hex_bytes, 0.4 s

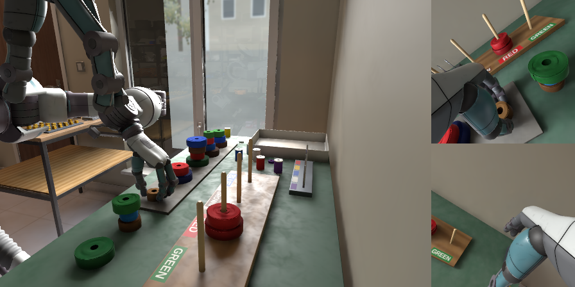R -175 32 315, 0 100 0, 94 0 -34, 119, tips 21 -14 152, 30 130 154, 6 130 155. L -181 364 723, 0 100 0, -92 0 39, 37, tips 21 -26 153, 30 -82 154, 6 -84 154. Base. Camera 1246, 0 29 96, 100 1 0

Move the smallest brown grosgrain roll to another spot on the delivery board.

8008008008008008000008008008008008008008008008008018027D9800800800A5B7F48B781B8097878118057B581A800800800
